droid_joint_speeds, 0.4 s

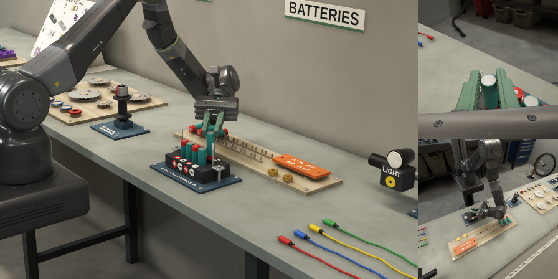R joints -3 64 76 -37 103 -25, 497 -162 124, -70 -63 -34, -67 75 0, 20. Torso joints 503. Camera -531 -1463 693, 58 74 -34, 79 -62 1

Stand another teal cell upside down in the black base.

[0.00, 0.01, 0.01, -0.01, -0.01, -0.01, 0.92, 0.000]
